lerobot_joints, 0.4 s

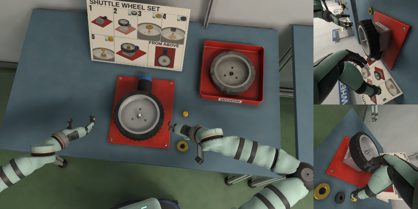R joints 63 81 -57 133 83 -55 29, 428 -168 153, 18 -4 -98, 53 85 6, 63, tips 12 2 105, 20 77 105, 6 78 105. L joints 48 85 -47 131 55 -29 -20, 492 199 182, 82 1 -58, -1 100 0, 63, tips 13 -1 104, 17 -78 105, 4 -77 105. Torso joints 235. Base. Camera 142 -63 1324, 33 -2 -95, -7 -100 0
{"right_j1.pos": 63.0, "right_j2.pos": 80.8, "right_j3.pos": -56.6, "right_j4.pos": 133.3, "right_j5.pos": 83.2, "right_j6.pos": -55.4, "right_j7.pos": 28.6, "right_grip.pos": 79, "right_thumb_x.pos": 12.4, "right_thumb_y.pos": 1.5, "right_thumb_z.pos": 104.8, "right_index_x.pos": 20.4, "right_index_y.pos": 77.4, "right_index_z.pos": 105.3, "right_middle_x.pos": 5.7, "right_middle_y.pos": 77.8, "right_middle_z.pos": 105.1, "left_j1.pos": 47.6, "left_j2.pos": 85.1, "left_j3.pos": -47.3, "left_j4.pos": 131.2, "left_j5.pos": 55.5, "left_j6.pos": -28.9, "left_j7.pos": -19.7, "left_grip.pos": 79, "left_thumb_x.pos": 12.6, "left_thumb_y.pos": -1.3, "left_thumb_z.pos": 104.2, "left_index_x.pos": 17.5, "left_index_y.pos": -77.6, "left_index_z.pos": 105.3, "left_middle_x.pos": 3.5, "left_middle_y.pos": -77.3, "left_middle_z.pos": 105.5, "t1.pos": 234.7, "forward.pos": 0.0, "left.pos": 0.0, "turn_left.pos": 0.0}

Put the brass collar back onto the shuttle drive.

{"right_j1.pos": 56.5, "right_j2.pos": 81.5, "right_j3.pos": -59.0, "right_j4.pos": 132.0, "right_j5.pos": 81.9, "right_j6.pos": -51.8, "right_j7.pos": 32.9, "right_grip.pos": 79, "right_thumb_x.pos": 12.4, "right_thumb_y.pos": 1.5, "right_thumb_z.pos": 104.8, "right_index_x.pos": 20.4, "right_index_y.pos": 77.6, "right_index_z.pos": 105.3, "right_middle_x.pos": 5.6, "right_middle_y.pos": 77.5, "right_middle_z.pos": 105.7, "left_j1.pos": 47.7, "left_j2.pos": 85.0, "left_j3.pos": -47.4, "left_j4.pos": 131.0, "left_j5.pos": 55.5, "left_j6.pos": -28.9, "left_j7.pos": -19.9, "left_grip.pos": 79, "left_thumb_x.pos": 12.7, "left_thumb_y.pos": -1.1, "left_thumb_z.pos": 104.1, "left_index_x.pos": 17.4, "left_index_y.pos": -78.0, "left_index_z.pos": 105.2, "left_middle_x.pos": 3.6, "left_middle_y.pos": -77.5, "left_middle_z.pos": 105.5, "t1.pos": 234.6, "forward.pos": 0.1, "left.pos": 0.1, "turn_left.pos": 0.0}
